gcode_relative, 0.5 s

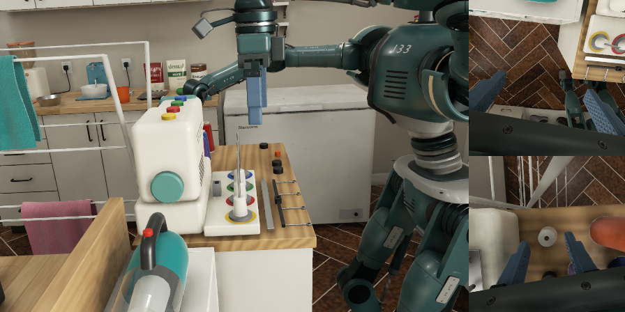R 659 -247 71, 33 2 -94, 4 -100 0, 49. L 501 306 328, 0 0 -100, -26 -96 0, 110. Base. Camera 618 960 480, -10 -94 -33, -99 13 -5

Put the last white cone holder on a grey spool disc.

T1 G91 G1 X1.4 Y1.0 Z-14.4 A-0.2 B-0.6 C0.0 S49.3
